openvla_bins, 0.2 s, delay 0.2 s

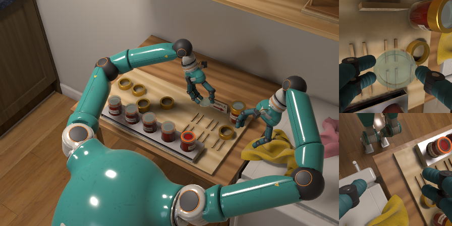R 262 69 1497, -49 62 62, -53 -77 36, 67, tips 0 -44 146, 12 40 147, -12 40 147. L 139 -53 1755, 39 77 50, 69 11 -71, 47, tips 0 33 145, 12 -31 146, -12 -31 147. Base. Camera 1383, -4 -68 -73

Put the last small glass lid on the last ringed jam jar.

117 118 138 122 122 153 130 128 128 128 128 129 128 128 129 128 122 125 122 117 138 117 66 128 128 128 128 128 128 128 128 128 128 128 128
